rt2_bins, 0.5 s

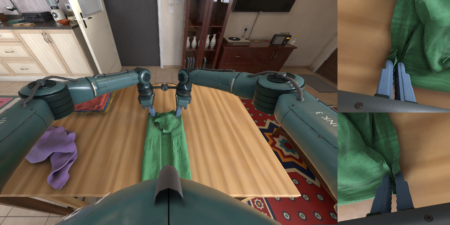R 567 -46 817, -7 14 -99, 100 0 -7, 9. L 568 83 817, -6 -14 -99, -100 0 7, 5. Base. Head 0 45. Camera 109 0 1280, 71 0 -71, 0 -100 0

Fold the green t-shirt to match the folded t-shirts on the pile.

0 124 128 128 128 128 128 235 124 128 128 128 128 128 254 128 128 128 128 128
